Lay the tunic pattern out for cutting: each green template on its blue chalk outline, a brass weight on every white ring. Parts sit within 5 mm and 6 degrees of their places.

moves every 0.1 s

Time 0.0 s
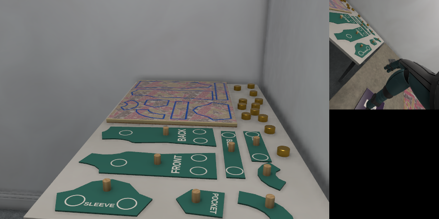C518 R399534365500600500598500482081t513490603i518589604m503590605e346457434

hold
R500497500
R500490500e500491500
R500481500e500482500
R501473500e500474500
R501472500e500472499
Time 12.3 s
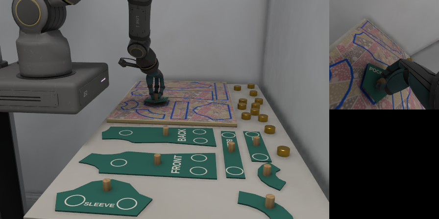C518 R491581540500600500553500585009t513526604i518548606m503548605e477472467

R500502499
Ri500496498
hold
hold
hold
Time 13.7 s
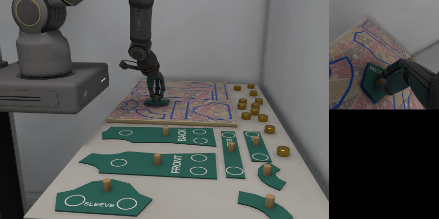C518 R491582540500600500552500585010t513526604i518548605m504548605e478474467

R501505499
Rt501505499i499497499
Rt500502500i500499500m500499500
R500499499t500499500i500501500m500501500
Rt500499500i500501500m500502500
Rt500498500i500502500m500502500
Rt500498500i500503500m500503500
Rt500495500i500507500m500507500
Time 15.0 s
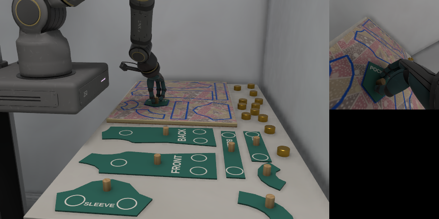C518 R491583540500600500552500586024t513521605i518557605m504557605e479475467

R501478498
R502474495500502500500
R505477486500505500500
R510483473500511500500
R515490458500517500500
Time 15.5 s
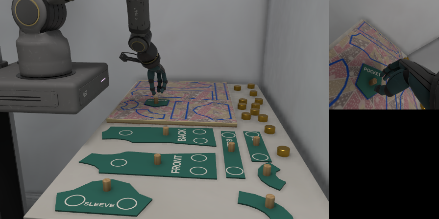C518 R493575536500600500555500583024t513521605i518557605m504557605e473466465

R519493447500521500500e485491465
R522494441500524500500e483492463
R523495438500525500500
R523495436500526500500
R523496436500526500500
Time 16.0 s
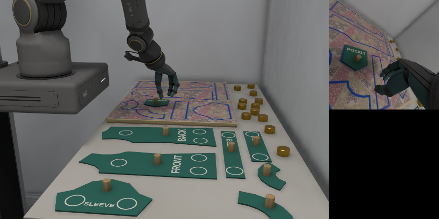C518 R501572514500600500579500562024t513521605i518557605m504557605e466463451

R523496436500526500500
R523497436500526500500
R523497436499526500500e481495482
R523498436499526500500
R523498436499526500500
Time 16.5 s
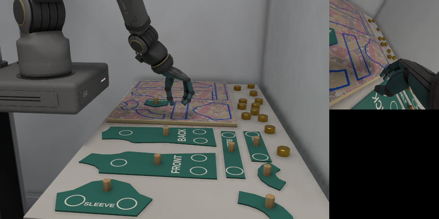C518 R510571489500600500595500530024t513521605i518557605m504557605e458460443

R523498436500526500500
R524498437500526500500
R524499437500526500500
R524500437500525500500
R523500436499525500500e500503495
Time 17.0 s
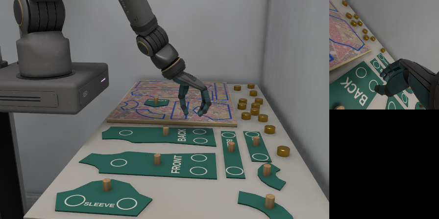C518 R519571464500600501600500495024t513521605i518557605m504557605e454459440

R523500436499526500500
R523500436499526500500
R523501437500526500500
R523501437500526500500
R524501437500526500500e513512499
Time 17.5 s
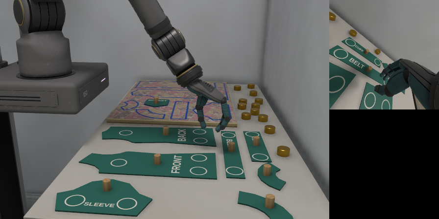C518 R528571439499600501592501461024t513521605i518557605m504557605e457461440

R524502437499526499500e515515498
R524503437499526500500e516518496
R523503437499526500500
R523503437499525500500
R523503437500525499500
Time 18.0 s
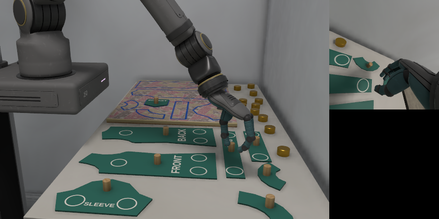C518 R537572414499600500573501431024t513521605i518557605m504557605e463469438

R524505438500525499500
R523510438500526500500
R521514444500523500500
R517518454500519500500
R511516468499514500500
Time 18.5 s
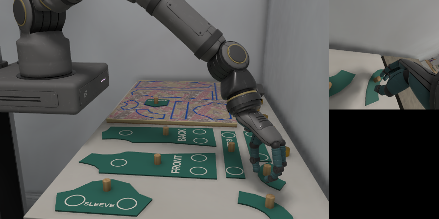C518 R545576392500600501549501413024t513521605i518557605m504557605e469486432

R506512481
R503507491
hold
hold
R500500500
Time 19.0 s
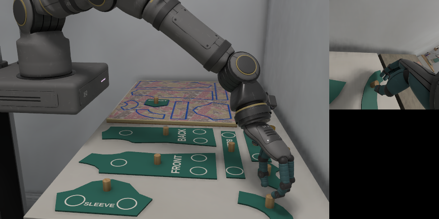C518 R547580385500600500540500409024t513521605i518557605m504557605e471492431

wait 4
R500500501
hold
hold
hold
R500505500
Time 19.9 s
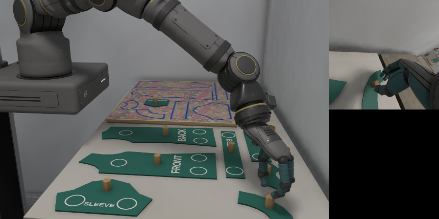C518 R547580386500600500540500409024t513521605i518557605m504557605e471492432

R499510501
R499515501
R500517500t500504500i500498500m500497500
R500514500t500506500i500495500m500495500
R500511500
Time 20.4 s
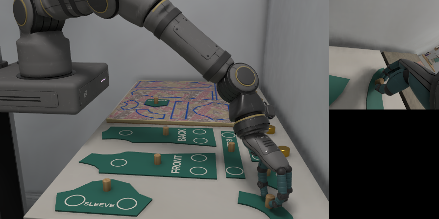C518 R547585386500600500540500409019t513524605i518556605m504555605e472496432

Rt500505500i500495500m500495500
Rt500505500i500495500m500495500
Rt500503500i500495500m500495500
Rt500500499i499500500
Rt500505498i499497499m500499499
R500499500t501510497i499495498m500499499
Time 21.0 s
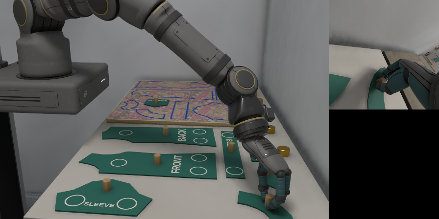C518 R547586386500600500540500409011t513527604i518551606m504549605e472497432

R500491500
R500482500t501508498
R500473500m500498499
R500470500
R500476500
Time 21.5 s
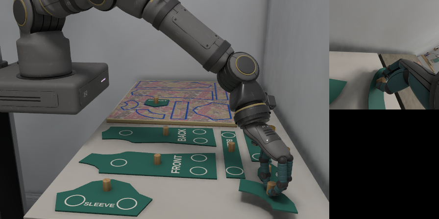C518 R547579386500600500541500409010t513528604i517551606m504550605e471492432

Rt500508498i500494498
hold
hold
hold
hold
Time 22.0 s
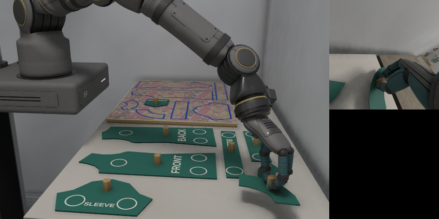C518 R547577386500600500540500409010t512528605i518551605m504550605e470490431

R499493502500499500500
R498487505500497500500
R494486512500491499500
R490488520501485500500
R486492527501480500500
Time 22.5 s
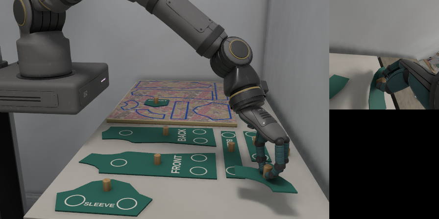C518 R545573390500600500550500413010t512528605i518551605m504550605e468484432

R483494531501476500500
R482496534500474500500
R481497535500474500500t502509497
R481497535500474500500
R482497535501474501500
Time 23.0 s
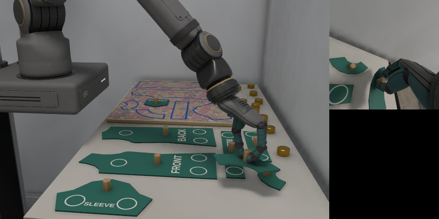C518 R539571403501600499576499435009t513529604i518551605m503550605e462472434

R482497536501474501500
R482498536501473501500
R481498536501473500500
R481498535500473500500
R481498535500474500500
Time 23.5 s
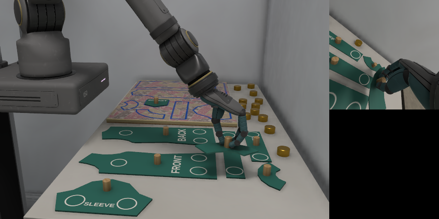C518 R532570417500600500594500467009t513529604i518551605m504550605e455466433

R482498535500474500500
R482498535501474500500
R482499535501473500500
R482499535501473500500
R482499535500473500500
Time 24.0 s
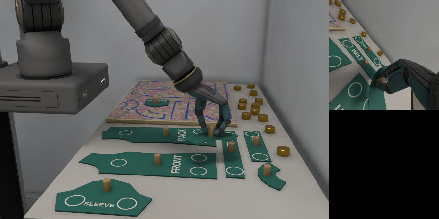C518 R524569431500600500600500503009t513529604i518551605m503550605e447464429

R482499535500474500500
R483499535500474500500
R483499535500474501500
R482499535500474501500
R482499535501473501500
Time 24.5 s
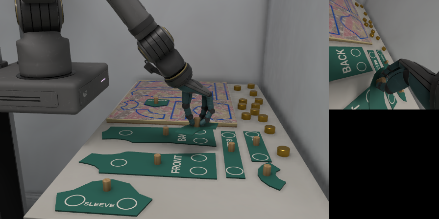C518 R518569445500600499593500538009t513529604i518551605m503550605e444463428

R482500535501473500500t501507498m500497498
R482500534501473500500e503497504
R483500535500474500500
R483500535500474500500
R483501535500474500500
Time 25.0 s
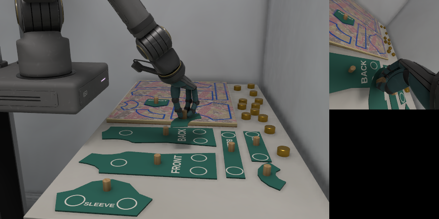C518 R511569459500600500573500568009t513528604i518551605m503549605e445462430

R482501534500474500500
R482501535500473500500
R482501535500473501500
R483501535500473501500
R483501534501474501500
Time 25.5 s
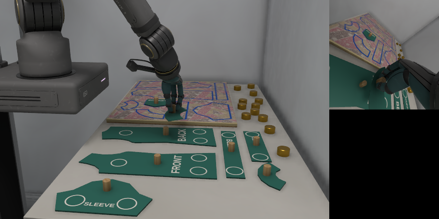C518 R504570473500600499543501590009t513528604i518551605m503549604e449461433

R482501534501474500500
R482501534501474500500
R482502535500474500500
R482502535500474500500
R482503535500473500500
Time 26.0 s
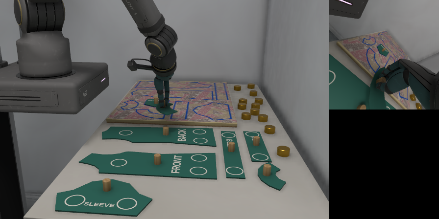C518 R497571487500600500509500600009t513528604i518551605m503549604e454462436

R482502535500473500500
R483503535500474500500
R483503535500474500500
R483503534500474500500
R482504534500474501500t501508498i499493498m500498500
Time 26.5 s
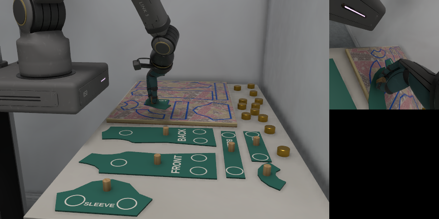C518 R490572501500600500473501596009t513528604i518551605m503549605e462464443

R483507533500475501500
R485514528500478500500
R488521522501483500500
R493523514501489500500
R496522507
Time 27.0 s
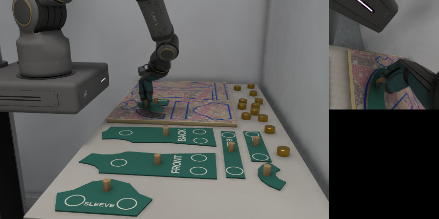C518 R485578511500600500449500586009t512528605i517551605m503549605e471470450

R499516503
R499511500
hold
hold
hold
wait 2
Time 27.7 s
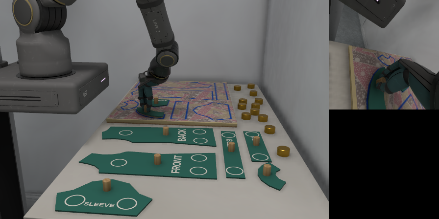C518 R485582511500600500449500586009t512528605i517551605m503549605e474473451

hold
hold
R501499499
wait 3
R500501499500499500500
R500503499500498500500
R500504500
R500504500500498500500
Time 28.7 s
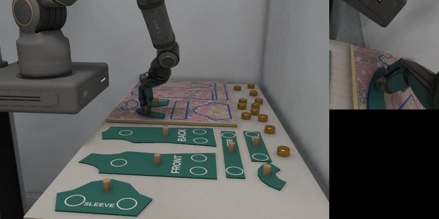C518 R485583511500600500447500585009t512528605i517551605m503549605e474474451

hold
Rt500506498i500495498m500499499
Rt500502500i500498500m500499500
R500499499t500499500i500501500m500501500
Rt500499500i500502500m500502500
Rt500498500i500502500m500502500
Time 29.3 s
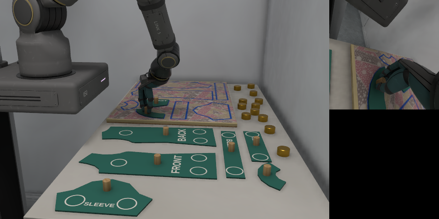C518 R485583511500600500446500584012t512527605i518552606m503550605e475474451

R500499500t500498500i500503500m500503500
Rt500495500i500505500m500506500
Rt501495500m500506500
hold
hold
R500490499
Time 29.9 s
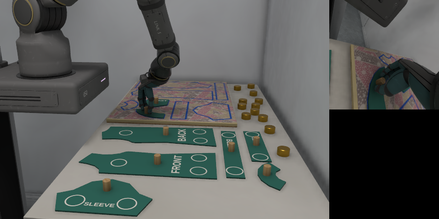C518 R485583511500600500446500584024t513521605i518558606m503558605e475474451

R500481499
R502475497500502500500
R507474494500504500500e485480500
R517479487500509500500e486484496
R528485479500514500500e488490491
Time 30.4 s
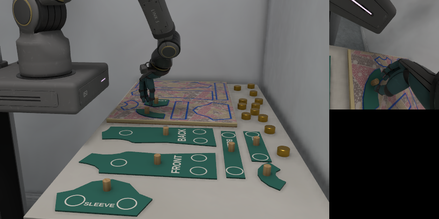C518 R486575510500600500450500586024t513521605i518558606m503558605e470468450

R538490472500520500500e490497485
R544492466500523500500
R548494464500525500500
R549494462500526500500
R550496462500527500500
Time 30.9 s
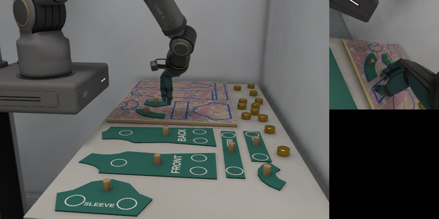C518 R503572497500600500478500597024t513521605i518558606m503558605e467468444

R550496462500527500500
R550497462500526500500
R549498463500526499500
R549500463499526499500
R549501462499527499500
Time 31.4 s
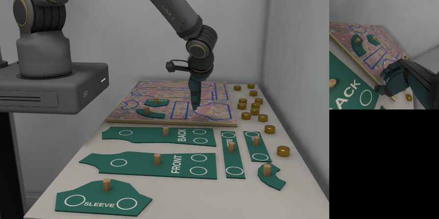C518 R521571484499600500510500599024t513521605i518558606m503558605e467471440

R550502462500527500500
R550502462500526500500
R549504463500526500500
R549505463500526499500
R549509464500526499500
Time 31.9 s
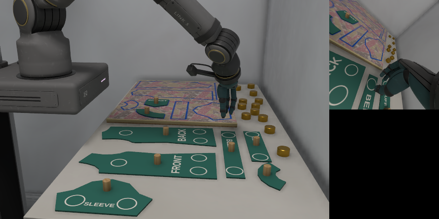C518 R542572468499600500548500588024t513521605i518558606m503558605e471478439

R547513464500525499500
R541517470499522499500
R532519476499518499500
R521516484
R511511491500506500500
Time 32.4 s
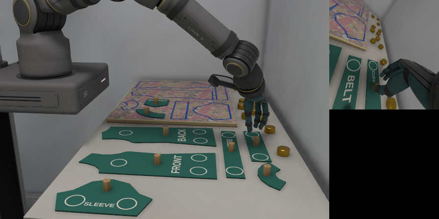C518 R557578456499600500571500571024t513521605i518558606m503558605e476488441

hold
R501502499
hold
hold
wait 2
R500505500
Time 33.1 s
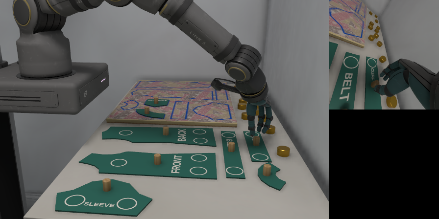C518 R558580455499600500572500569024t513521605i518558606m503558605e477490441

R500510500
R500516500
R500517500t500505500i500496500m500497500
R500515500t500507500i500494500m500495500
R499511500i500494500m500495500
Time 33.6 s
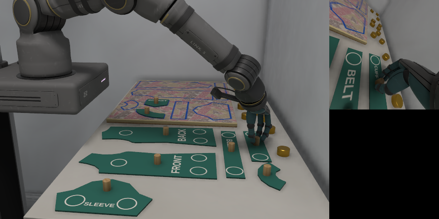C518 R559586455499600500572500569016t513525605i518554606m503554605e478494441

Rt500506500i500493500m500495500
Rt500505500i500493500m500495500
Rt500500499i500498500m500495500
Rt500500499i500499499m500495500
Rt500506498i500494498m500499499
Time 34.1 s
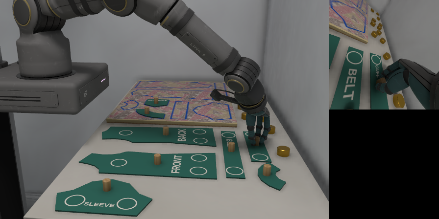C518 R558587455499600500572500569010t513526605i518550606m503548606e478495441

R500499500t501511498i499491498
R500491500i499493498
R500482500t501509498m501499499
R500473500i500493498m501498499
R500470500i500492498
R500477500
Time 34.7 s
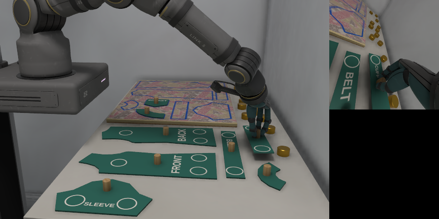C518 R558580455500600500572500569009t512528605i518550606m504550605e477490441

R500486500t501509497
hold
hold
R500499499i499492497m500497499
Rt502510497
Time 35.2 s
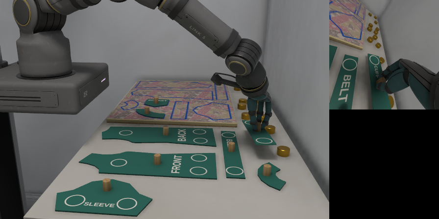C518 R558577455499600500572500569009t512528605i518549606m504550605e476488441

R499495501
R497488504
R491482513
R482481525500501500500
R473483538i499492497
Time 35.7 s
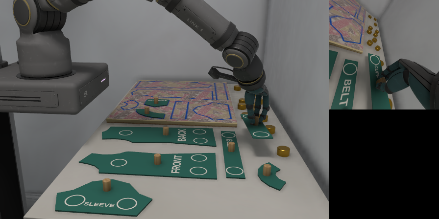C518 R556572458500600500572500569009t512528605i518549606m504550605e474482442

R466487548500502500500t503511497
R461490555
R459493557
R459495558500501500500
R459497558500501500500
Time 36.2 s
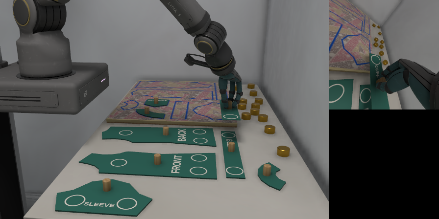C518 R542568479500600500574500568009t513528605i518549606m504549605e468469446

R458499558500502500500
R458500558
R458502558
R459503558500501501500
R460506558
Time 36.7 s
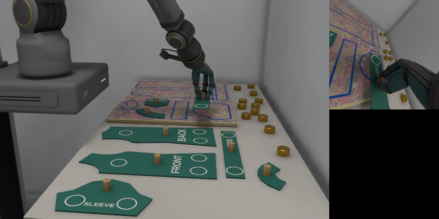C518 R526569503500600500575500566009t513528605i518549606m504549605e466463453

R460510557500501501500e510503521
R464516550500502500500e515512515
R471522539e520520510
R481525526e520523506
R489523514
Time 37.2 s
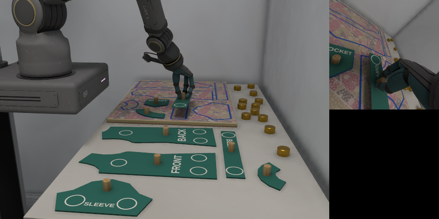C518 R513575521500600499576501564009t513528605i518549606m504549605e472467459

R495519506
R499512501
R500507500
hold
hold
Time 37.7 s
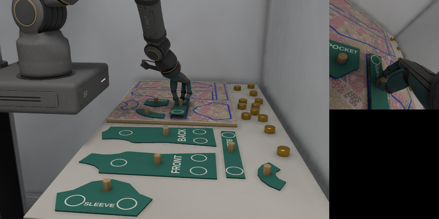C518 R512581523500600500576500565009t513528605i518549606m504549605e476472459

hold
hold
R500500499500498500500
R500500499500497500500
R500502499500495500500
R500503499501495500500
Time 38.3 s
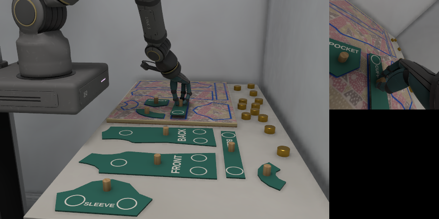C518 R512581523500600500574500567009t513528605i518549606m504549605e476472458

R500505499
R500506500
R500506500500499500500
hold
R500502499
